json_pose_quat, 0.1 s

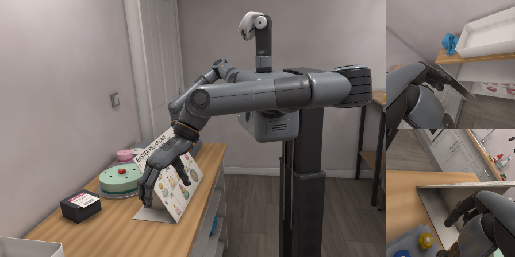R 391 -371 102, 18 9 -98, -10 99 7, 23, tips 17 19 123, 26 73 125, 6 44 75, -13 40 66. L 462 462 327, 0 0 -100, -91 -42 0, 96, tips 17 13 122, 29 -106 123, 6 -107 125, -18 -107 121. Base. Camera 443 1119 671, -9 -95 -29, -99 11 -8
{"right": {"position": [0.391, -0.371, 0.102], "rotation": [0.094, -0.048, 0.994, 0.041], "gripper": 0.023, "thumb": [0.017, 0.019, 0.123], "index": [0.026, 0.073, 0.125], "middle": [0.006, 0.044, 0.075], "ring": [-0.013, 0.040, 0.066]}, "left": {"position": [0.462, 0.462, 0.327], "rotation": [0.002, -0.843, 0.537, 0.000], "gripper": 0.096, "thumb": [0.017, 0.013, 0.122], "index": [0.029, -0.106, 0.123], "middle": [0.006, -0.107, 0.125], "ring": [-0.018, -0.107, 0.121]}, "base": [0.000, 0.000, 0.000]}

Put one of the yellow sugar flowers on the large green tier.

{"right": {"position": [0.389, -0.369, 0.089], "rotation": [0.092, -0.048, 0.994, 0.042], "thumb": [0.016, 0.019, 0.123], "index": [0.026, 0.073, 0.124], "middle": [0.006, 0.044, 0.074]}, "left": {"position": [0.463, 0.462, 0.327]}}
